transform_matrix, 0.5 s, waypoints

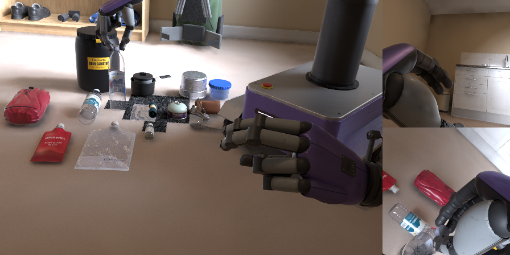R 501 -751 310, 1 0 -100, 82 -57 1, 19, tips 26 59 217, 41 104 220, 11 104 219, -18 75 98, -39 73 89. L 856 201 365, 33 -90 -29, -68 -1 -73, 87, tips 27 -25 218, 41 -138 219, 11 -138 219, -17 -70 115, -37 -69 104. Camera 1433 587 755, -65 -61 -45, -70 71 7
right matrix: 0.573 0.820 0.011 0.501 0.820 -0.573 0.000 -0.751 0.006 0.009 -1.000 0.310; gripper: 0.019; thumb: 0.026 0.059 0.217; index: 0.041 0.104 0.220; middle: 0.011 0.104 0.219; ring: -0.018 0.075 0.098; little: -0.039 0.073 0.089
left matrix: -0.654 -0.678 0.334 0.856 -0.443 -0.014 -0.896 0.201 0.613 -0.735 -0.292 0.365; gripper: 0.087; thumb: 0.027 -0.025 0.218; index: 0.041 -0.138 0.219; middle: 0.011 -0.138 0.219; ring: -0.017 -0.070 0.115; little: -0.037 -0.069 0.104

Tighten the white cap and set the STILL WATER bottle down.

right matrix: 0.571 0.820 0.040 0.501 0.821 -0.571 0.001 -0.751 0.023 0.033 -0.999 0.301; gripper: 0.004; thumb: 0.029 0.088 0.207; index: 0.039 0.088 0.214; middle: 0.011 0.092 0.213; ring: -0.018 0.076 0.097; little: -0.038 0.073 0.089
left matrix: -0.654 -0.678 0.334 0.856 -0.444 -0.014 -0.896 0.201 0.612 -0.735 -0.292 0.365; gripper: 0.086; thumb: 0.026 -0.025 0.218; little: -0.036 -0.068 0.104
